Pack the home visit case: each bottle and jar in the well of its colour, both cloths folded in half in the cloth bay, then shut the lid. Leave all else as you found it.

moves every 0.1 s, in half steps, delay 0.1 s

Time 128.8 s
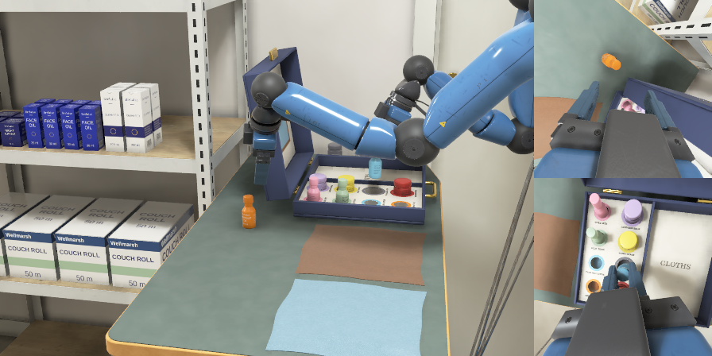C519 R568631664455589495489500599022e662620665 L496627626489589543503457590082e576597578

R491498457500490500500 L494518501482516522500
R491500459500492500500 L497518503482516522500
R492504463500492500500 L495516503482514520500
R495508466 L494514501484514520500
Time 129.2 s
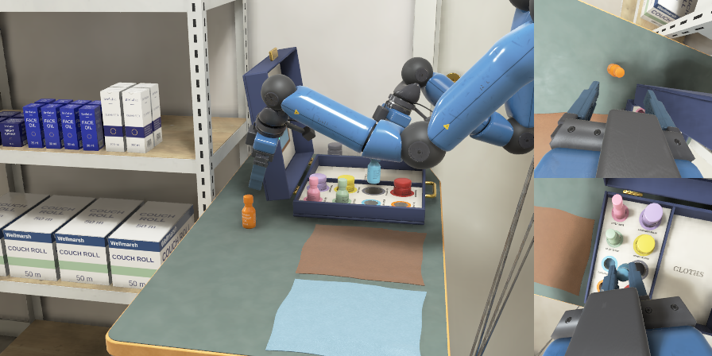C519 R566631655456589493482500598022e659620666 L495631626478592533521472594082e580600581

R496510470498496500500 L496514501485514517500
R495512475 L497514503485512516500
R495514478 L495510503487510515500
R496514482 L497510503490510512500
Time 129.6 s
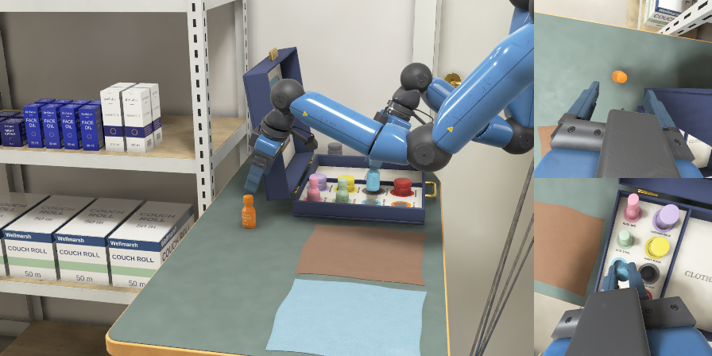C519 R564633648456589491479500598022e659620666 L494634627468591524534487593082e583602582

R497512484 L498508500492508512500
R499510486 L498506500492506510500
R500508490 L498504502493506508500
R499506494
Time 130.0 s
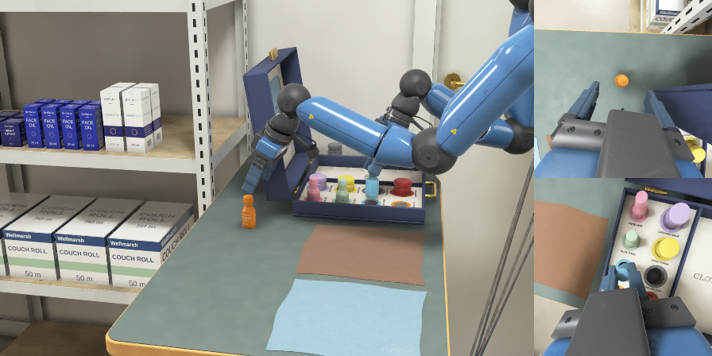C519 R563636645456589490479500598022e659620666 L493636627461590520540497591082e586604583

R499502496 L500502500498502502500
R500500498
hold
hold
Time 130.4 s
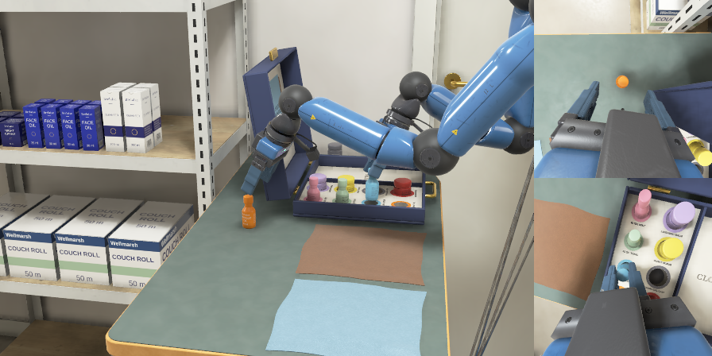C519 R563637644456589490479500598022e659620666 L493637627459589519542500591082e587604583

hold
hold
L500498502
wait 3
R500502500
R500504500
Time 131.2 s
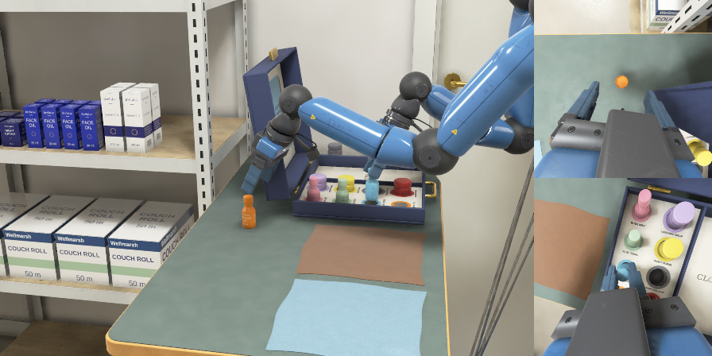C519 R563637644456589490479500598022e659620666 L493637628459589519542500591082e586604583

R500508500
R500512502
R502514502
R502514500
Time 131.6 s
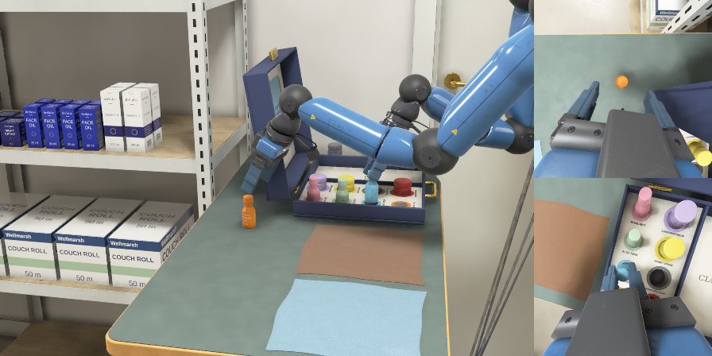C519 R563639644456589490479500598022e660620666 L493637628459589519542500591082e586604583

R500514500
R500514500
R502514500
R502512500
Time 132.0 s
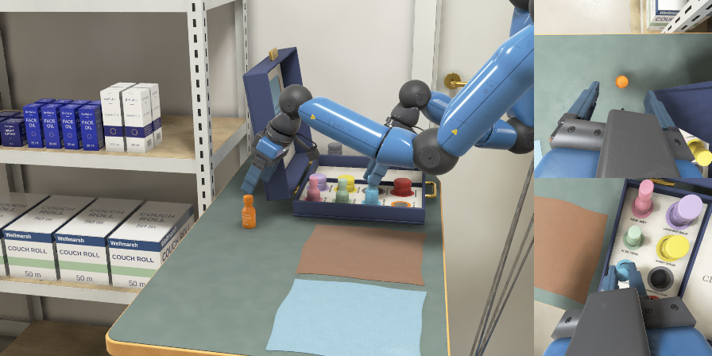C519 R563643644456589490479500598022e661620666 L493637628459589519542500591082e586604583

R500510500
R500506500
R500502500
hold
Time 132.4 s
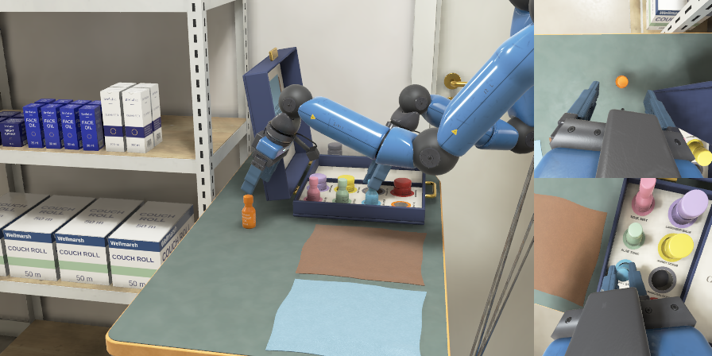C519 R563645644456589490479500598022e662620667 L493637628459589519542500591082e586604583

hold
R500500500502500500518
hold
hold
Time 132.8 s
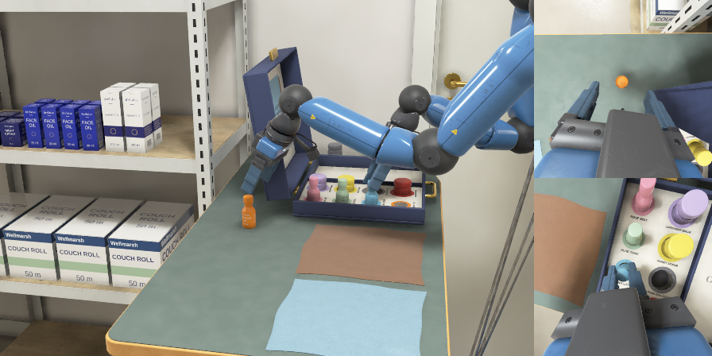C519 R563645644456589491479500598022e662620667 L493637628459589519542500591082e586604583

hold
hold
hold
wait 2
R502492502500500500518 L500500502500500500497
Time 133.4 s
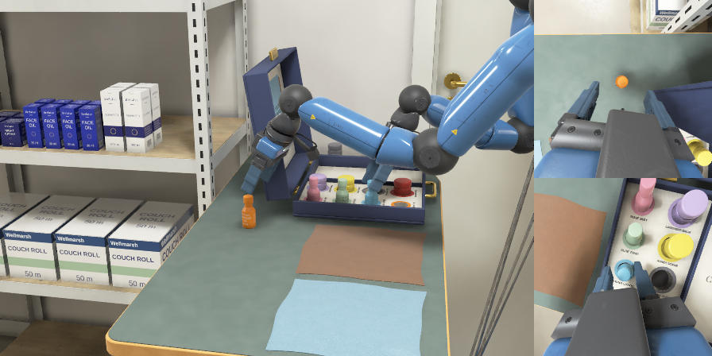C519 R563645644456589491479499598040e662620667 L493637628459589519542500591082e586604583

R506484501
R509474502 L500502500
R513464505 L500504500
R515458511 L498504500500500500497
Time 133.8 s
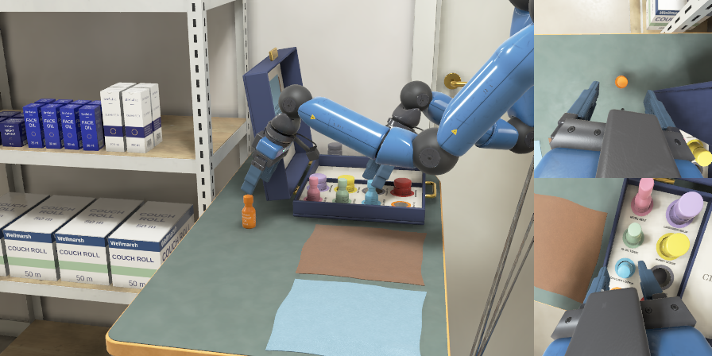C519 R564642644456589491479499598058e662620667 L493637628459589519542500591079e586604583

R513458522500502500500 L498504500
R507468543500506500500 L496506501500500500497
R504482565500510500500 L496508501
R503494581498512500500 L497506503500500500497
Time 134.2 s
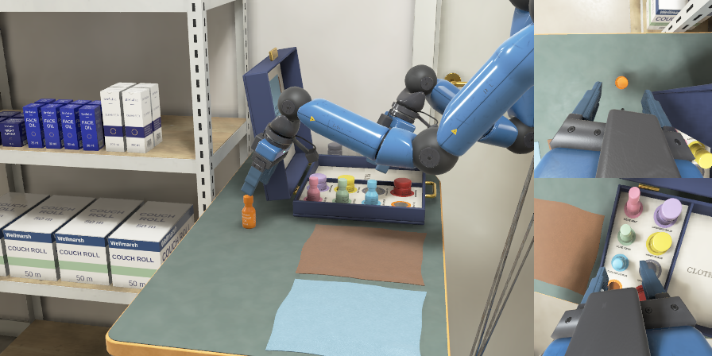C519 R567633650456589492481499598058e661620666 L492638628459589519542500591073e586604583

R501500590500514500500 L497506503
R499500592500514502500 L497506503498500500497
R499500590500514502500 L496508501
R499500592500514502500 L496508501500500500497
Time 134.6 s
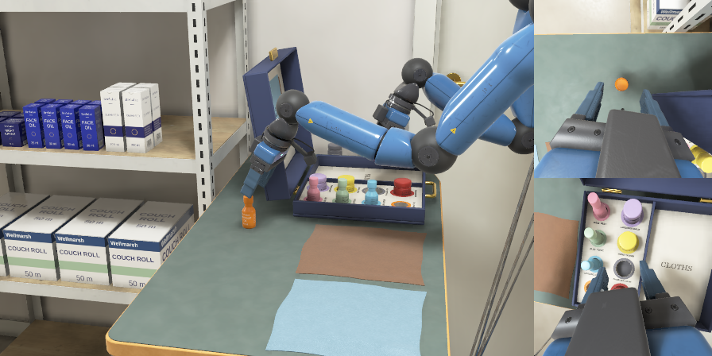C519 R567632669454589495491501600058e663620665 L491640629459589519542500591067e586603583

R499500592502514502500 L496506501
R499500592502514500500 L496506501500500500497
R499498590500512500500 L496508501
R499498590500512502500 L497508503500500502497
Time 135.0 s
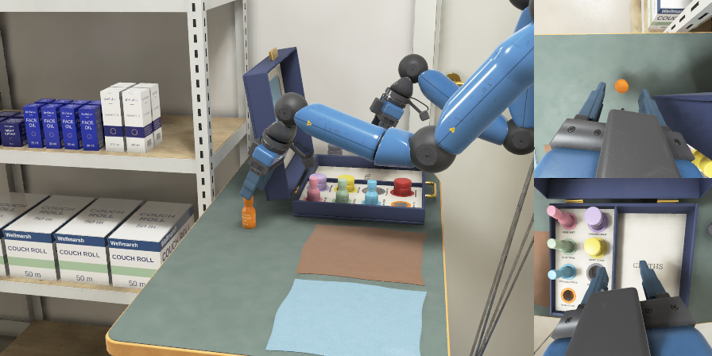C519 R568632690453588500501500600058e660620665 L490642629459589519542500591061e585603584

R499500592502514502500 L497506503
R499500592502514500500 L498508500500500500497
R499500590500514500500 L496508501
R495502591500514502500 L496508501500500500497
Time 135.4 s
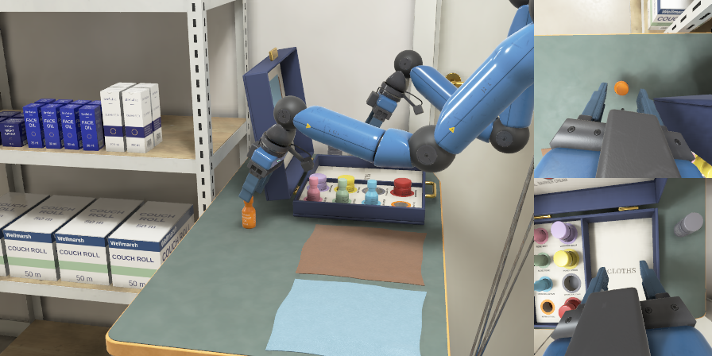C519 R568632710453588505511500599058e653620669 L489644629459589519542500591055e585603584

R491504590500514502500 L497506503
R486508587500512502500 L497508503500500500497
R482512586502510502500 L496508501
R479512582502510502500 L498506500500500500497
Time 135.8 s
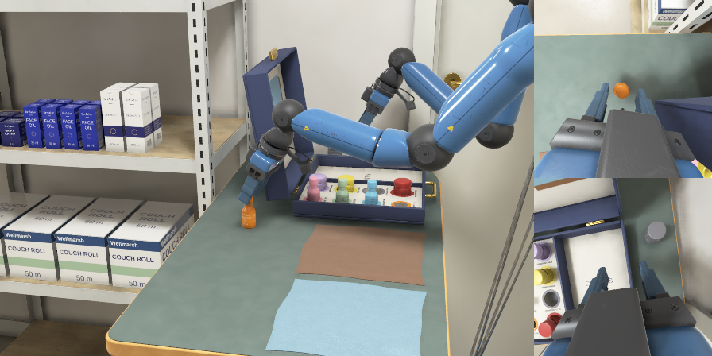C519 R566634730452587509521501598058e646619676 L488645630459589519542500591049e584602584

R478514576502510502500 L498506500
R477518564502510500500 L496506501500500500497
R478520552500508500500 L496504501
R478524531 L498504500500500500497
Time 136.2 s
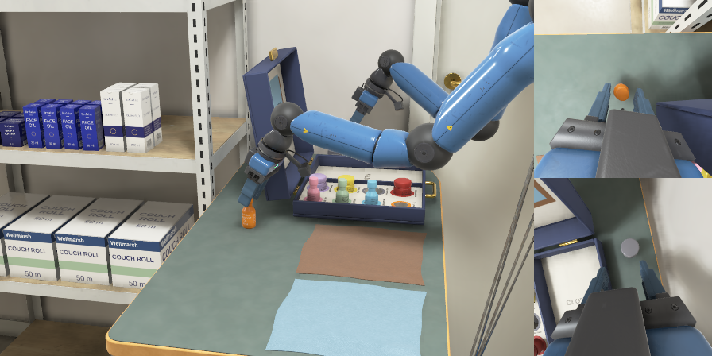C519 R561637747453587513528501596058e639616685 L488647630459589519542500591043e584602584

R481528514
R487522505 L500500500
R492512500 L500500500
R496506499 L500500500
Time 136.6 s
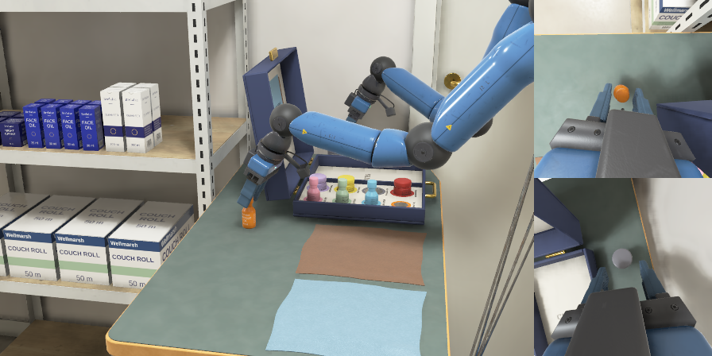C519 R557643752453587514529501596058e637615688 L487648630459589519542500591040e583601584

hold
hold
R496506501
R492514502
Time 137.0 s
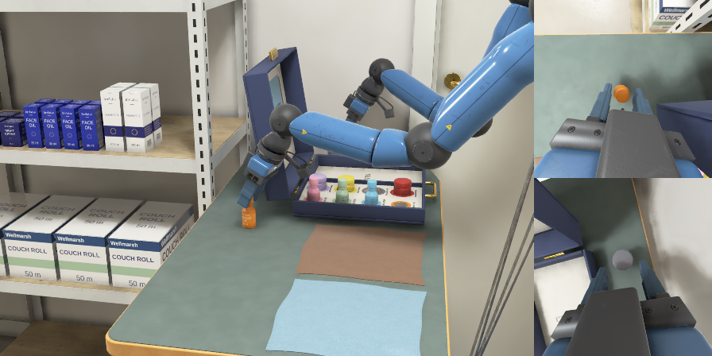C519 R557644752453587514529501596058e637615688 L487648630459589519542500591040e583601585

R488522503502500502500
R484526503
R484528503
R484526503
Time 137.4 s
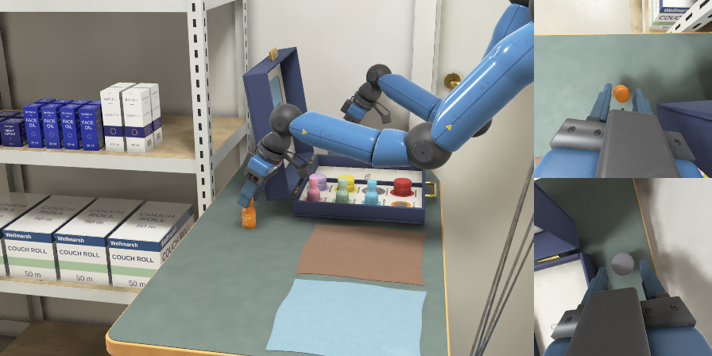C519 R554648753452587515529500596058e636615688 L487648630459589519542500591040e583601585

R486522503
R490516502
R496508501
hold
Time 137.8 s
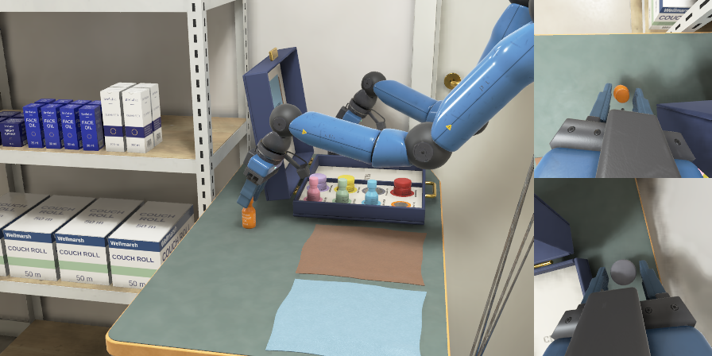C519 R551654754452587515529500596058e635614689 L487648630459589519542500591040e583601585

R500500500
hold
R500498500500500500497 L500500500500500500497
hold
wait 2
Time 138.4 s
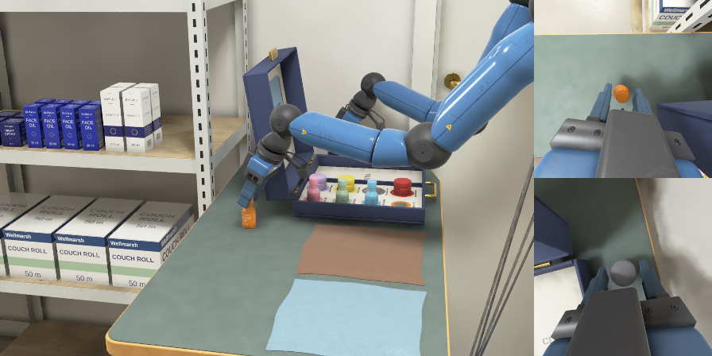C519 R551654754452587515529500596058e635614689 L487648630459589519542500591040e583601585

R500500500500500500497 L500498500500500500497
hold
R500500500500500500497 L500500500500500500497
hold
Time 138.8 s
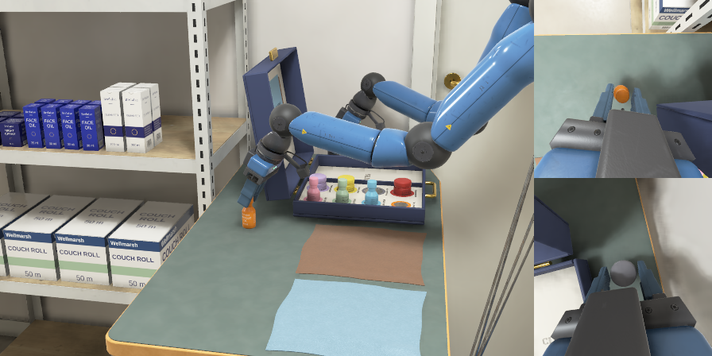C519 R551654754452587515529500596049e634614689 L487648630459589519542500591031e583601585

R502498500500500500497 L500498500500500500497
hold
R500500500500500500497 L502500500500500500497
L502500500
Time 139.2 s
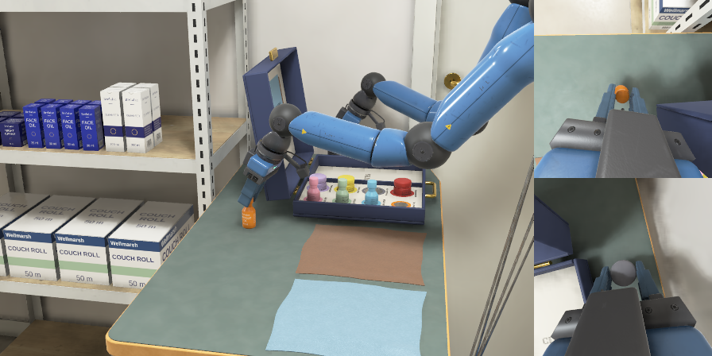C519 R551654754452587515529500596044e635614689 L487648630459589519542500591025e583601585

R500500498500500500497 L500500500500500500497
hold
R500500500 L500500500500500500497
hold
hold
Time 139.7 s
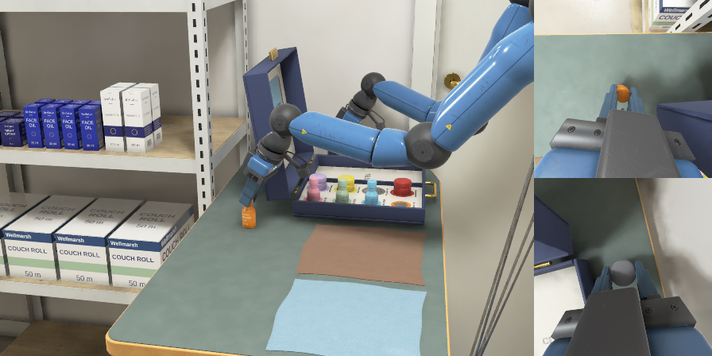C519 R551654754452587515529500596043e635614689 L487648630459589519542500591022e583601585

hold
L500494500
L500486500
L500474500
L502464500
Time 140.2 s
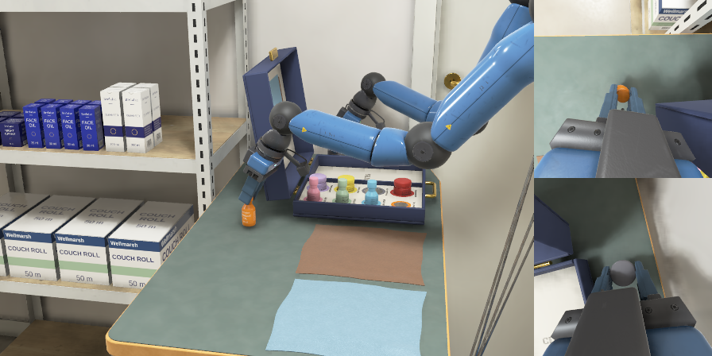C519 R551654754452587515529500596043e635614689 L487646630459589519542500591022e583601585

L504456499
L510452498
L527458494500502500500
L545468488500506500500
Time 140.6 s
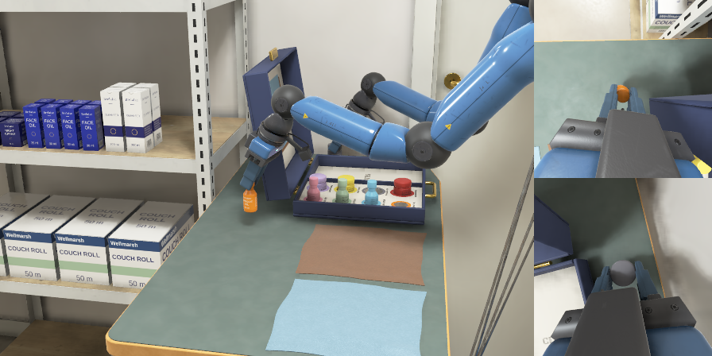C519 R551654754452587515529500596043e635614689 L489636630459589519543500590022e583601585

L562478485500508500500
L574484482500508500500
L580488481500508500500
L580490483500508500500
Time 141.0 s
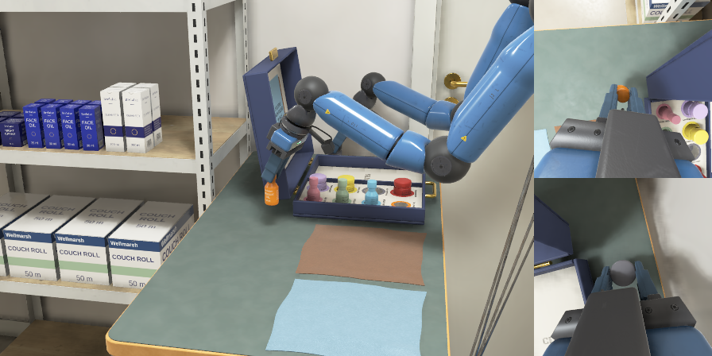C519 R551654754452587515529500596043e635614689 L504631626460589521548500588022e592608581

L583490484500508500500
L583492486500508500500
L582496491500510498500
L583496495500514498500
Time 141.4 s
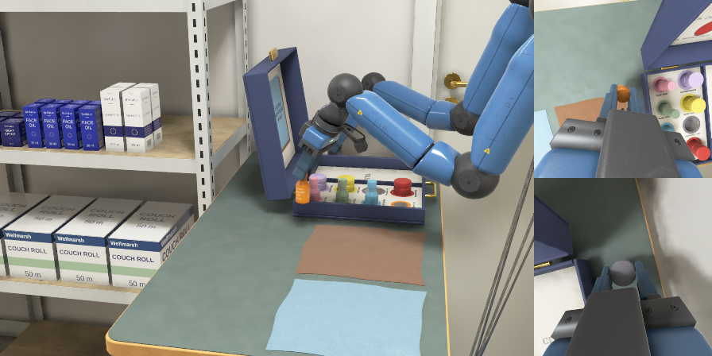C519 R551654754452587515529500596043e634614689 L522629622461589524553501585022e605614575

L584498500500516500500
L585502504500516500500
L585504506500516498500
L584504509500518498500
